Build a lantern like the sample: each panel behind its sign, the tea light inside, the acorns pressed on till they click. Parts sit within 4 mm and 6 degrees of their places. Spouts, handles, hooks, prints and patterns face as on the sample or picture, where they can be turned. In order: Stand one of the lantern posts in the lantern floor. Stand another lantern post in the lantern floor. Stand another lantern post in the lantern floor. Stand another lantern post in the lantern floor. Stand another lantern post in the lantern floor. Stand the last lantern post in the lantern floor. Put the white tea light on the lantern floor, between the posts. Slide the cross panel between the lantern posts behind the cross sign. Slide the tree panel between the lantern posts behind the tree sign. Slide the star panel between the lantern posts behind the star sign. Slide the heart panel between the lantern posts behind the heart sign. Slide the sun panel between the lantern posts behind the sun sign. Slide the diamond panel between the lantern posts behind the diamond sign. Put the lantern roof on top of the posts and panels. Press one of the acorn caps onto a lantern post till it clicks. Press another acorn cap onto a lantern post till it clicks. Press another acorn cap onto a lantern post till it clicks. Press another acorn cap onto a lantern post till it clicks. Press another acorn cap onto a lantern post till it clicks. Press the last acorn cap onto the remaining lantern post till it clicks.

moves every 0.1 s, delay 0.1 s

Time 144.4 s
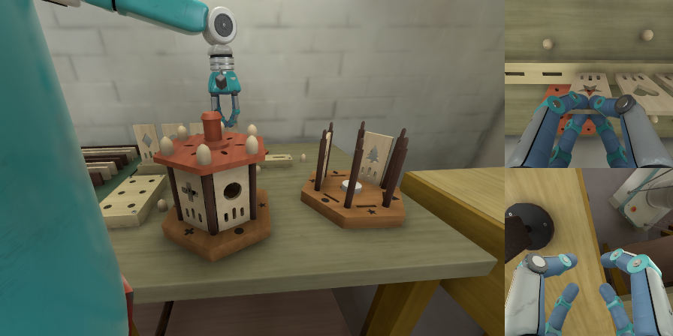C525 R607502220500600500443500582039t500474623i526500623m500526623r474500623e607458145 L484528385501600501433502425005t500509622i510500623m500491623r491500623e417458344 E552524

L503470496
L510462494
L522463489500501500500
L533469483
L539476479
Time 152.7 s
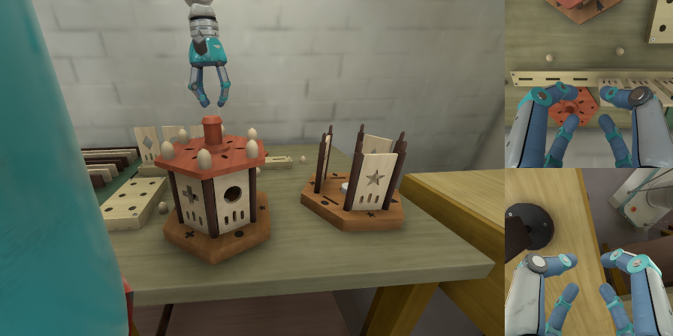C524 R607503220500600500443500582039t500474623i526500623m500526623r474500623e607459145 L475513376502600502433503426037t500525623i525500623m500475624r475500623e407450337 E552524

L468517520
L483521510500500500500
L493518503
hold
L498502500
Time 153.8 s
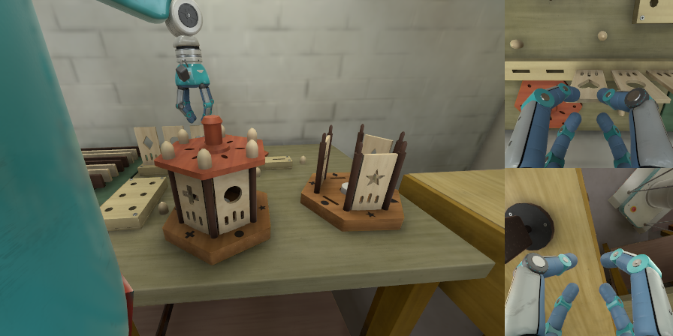C524 R607503220500600500443500582039t500474623i526500623m500526623r474500623e607459145 L465525384501600501433502426028t500521623i522500623m500479624r479500623e404450335 E552524

L499514501500500501500t500495500i495500500m500506500r506500500
L498507500t500495500i495500500m500506500r506500500
Lt500495500i494500500m500505500r506500500
Lt500495500i494500500m500506500r506500500
Lt500495500i494500499m500506499r506500499
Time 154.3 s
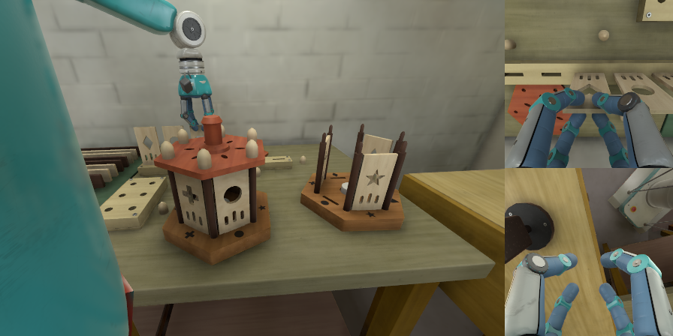C525 R607503220500600500443500582039t500474623i526500623m500526623r474500623e607459144 L465530384500600501433501426013t500513623i515500624m500487624r486500624e406452337 E552524

Lt500499500i494500499m500506499
Lt500495498i493500497m500508496r508500496
Lt500486492i480500488m500520487r521500487
Lt500478485i470500477m500530476r530500476
Lt500477483i469500474m500531474r531500474
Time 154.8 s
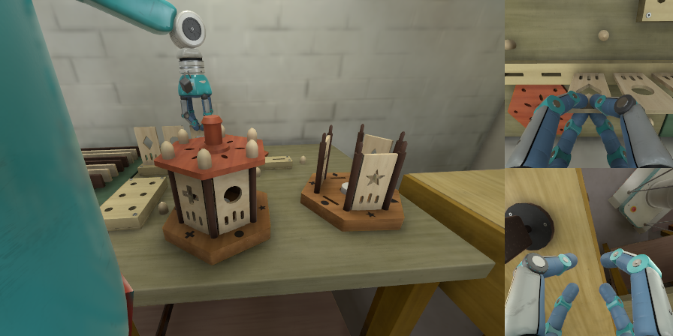C525 R607503220500600500443500582039t500474623i526500623m500526623r474500623e607459144 L465530384500600501433501426006t500510623i511500623m500491623r491500623e406452337 E552524

L498496499i470500475
L498488499t500479484r530500475
L500477498500498499500t500479485
L504465495500495499500
L514462490500492500500
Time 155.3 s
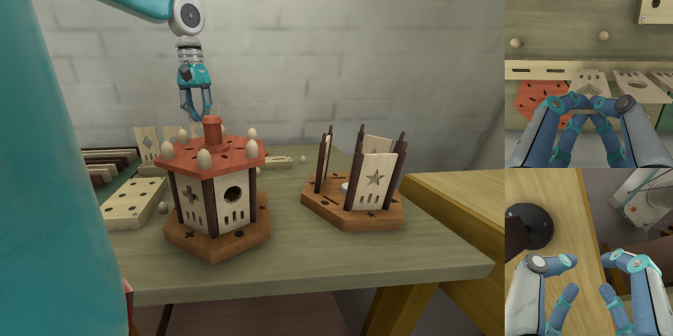C525 R607503220500600500443500582039t500474623i526500623m500526623r474500623e607459144 L466522384501600501435501424005t500509622i510500622m500491623r491500622e405451336 E552524

L526467484500490500500
L536475480500488500500e533512523
L540480479500488499500e541512526
L542482478500488499500
L542485476500487500500
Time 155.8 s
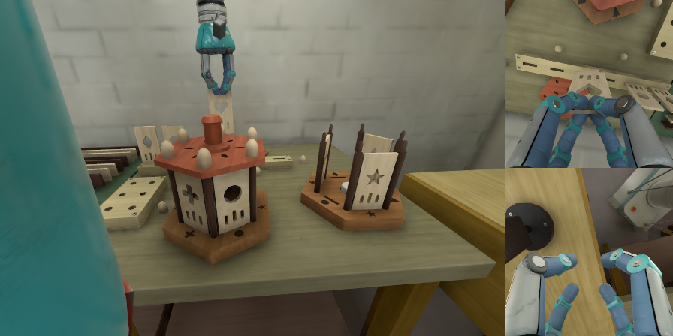C525 R607503220500600500443500582039t500474623i526500623m500526623r474500623e607459144 L484505374500600501452501412005t500509622i510500622m500491623r491500622e411450339 E552524

L543487476500487500500
L544487476500488499500
L543487477499488499500
L543487477499487499500
L543487476500487499500e563501509
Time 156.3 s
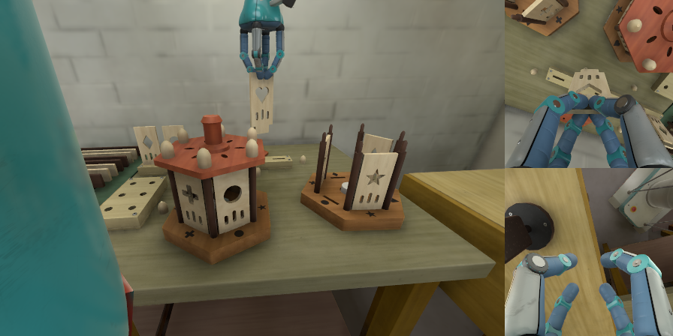C525 R607503220500600500443500582039t500474623i526500623m500526623r474500623e607458144 L509497361500600501474501404005t500509622i510500622m500491623r491500622e430453347 E552524

L543487476500488499500
L543486476500488499500
L543487476500487499500
L543487476500487499500
L543488475500488499500
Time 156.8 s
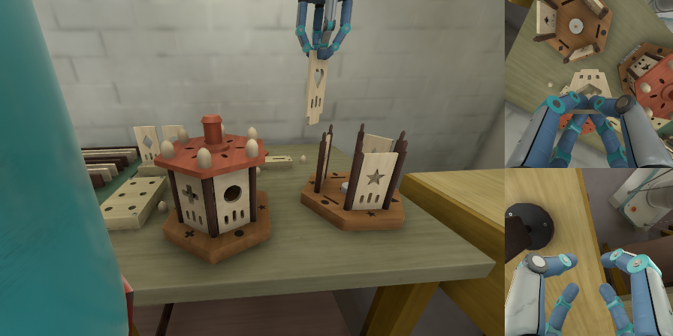C525 R607503220500600500443500582039t500474623i526500623m500526623r474500623e607458144 L534490348500600502497502400005t500509622i510500622m500491623r491500622e455451348 E552524

L544491475500488499500
L544496475499487499500
L540508477499487499500
L532523481500488500500
L521538488500491500500e536518485
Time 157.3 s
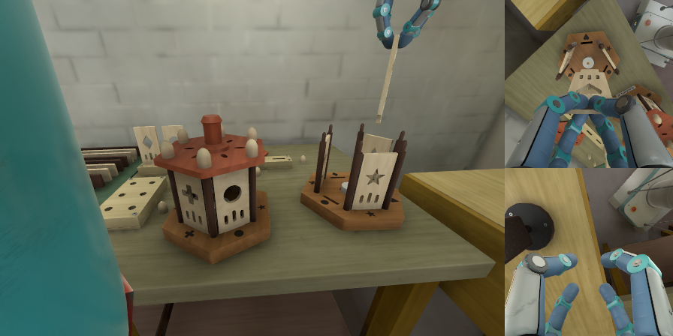C524 R607503220500600500443500582039t500474623i526500623m500526623r474500623e607458145 L558489335500600501521501402005t500509622i510500622m500491623r491500622e480449341 E552524

L508548495500496499500e521526494
L500551499e515529498
L497550500500500499500e514531498
L498543500
L498532499
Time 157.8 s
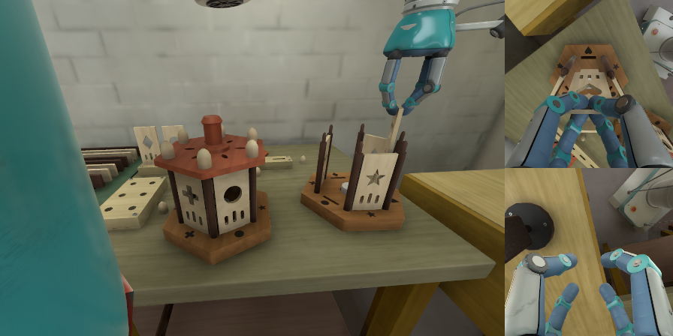C525 R607503220500600500443500582039t500474623i526500623m500526623r474500623e607459144 L562515333500600502527502404005t500509622i510500622m500491623r491500622e485460341 E552524

L498519499
L498508499
Lr530500476
hold
L497500499
L498501499499500498500
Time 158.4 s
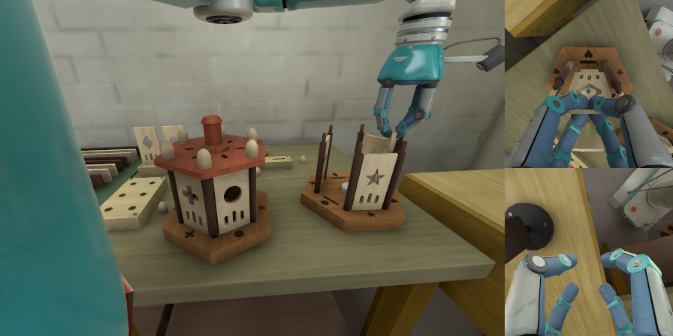C525 R607503220500600500443500582039t500474623i526500623m500526623r474500623e607459144 L562522333500600502527501404005t500509622i510500622m500491623r491500622e485465341 E552524

L500503499498500495500
L499505501496500492500
L494507503495500490500
L492508503495500491500
L494507501497500494500
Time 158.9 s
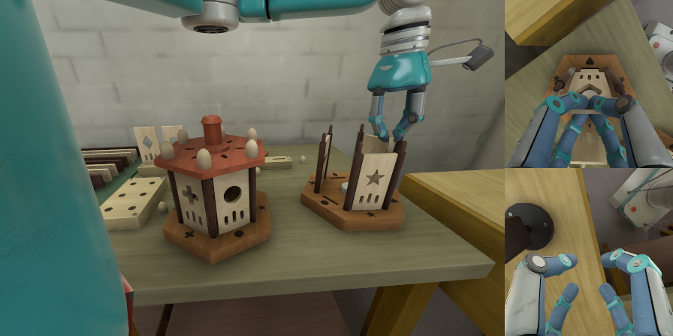C525 R607503220500600500443500582039t500474623i526500623m500526623r474500623e607459144 L561525334512599495526492404005t500509622i510500622m500491623r491500622e479468344 E552524

L496506500499500497500
L497505499
L495503500
L492503502
L493502502500500501500
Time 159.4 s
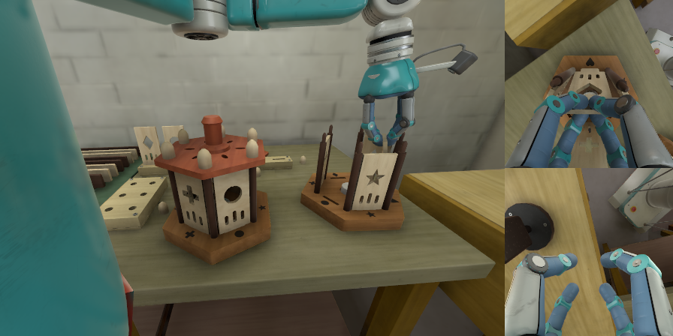C524 R607503220500600500443500582039t500474623i526500623m500526623r474500623e607459145 L560526335517598493526489404005t500509622i510500622m500491623r491500622e475470346 E552524

L497501499501500503500
L505500495504499507500
L514501490506499512500
L515505489506500512500
L510510492505500508500
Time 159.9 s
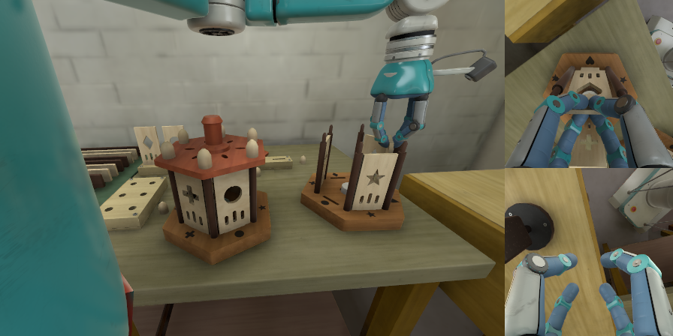C524 R607503220500600500443500582039t500474623i526500623m500526623r474500623e607459144 L564527333504600499527498404005t500509622i510500622m500491623r491500622e482469343 E552524

L503510495502500504500
L499506497
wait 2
L498501499t500489493i483500489m500517489r516500490
Lt500501500i499500500m500501500r501500500
L498500499t500501500i501500500m500499500r499500500
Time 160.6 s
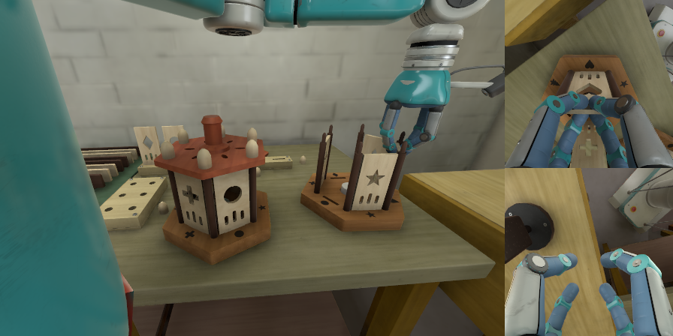C525 R607503220500600500443500582039t500474623i526500623m500526623r474500623e607459144 L566530332499600502527503404005t500509622i510500622m500491623r491500622e490470339 E552524

L498499499t500502500i503500500m500497500r497500500
L497489499t500503499i503500499m500497499r497500499
L496477499t500508500i508500500m500491500r491500500e514490491
L492466500501502500500t500514500i514500500m500485500r485500500
L484462504501505500500t500511500i511500500m500488500r488500500
